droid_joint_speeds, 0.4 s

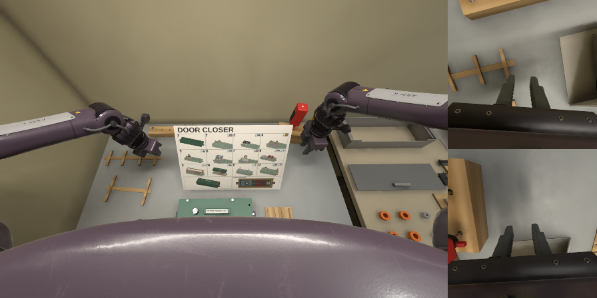R joints 90 50 -123 83 -56 4 34, 496 -338 121, 0 0 -100, -100 -1 0, 30. L joints 75 60 -106 97 -50 -15 105, 482 288 113, 20 -6 -98, -31 -95 0, 25. Torso joints 925. Base. Head 0 60. Camera 123 0 768, 50 0 -87, 0 -100 0

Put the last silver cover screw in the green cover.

[0.00, 0.00, 0.00, 0.01, 0.00, 0.00, 0.00, 0.73, -0.01, -0.45, 0.17, -1.02, -0.14, 0.34, 0.02, 0.78, 0.000, 0.000, 0.000, 0.000, 0.00, 0.00]
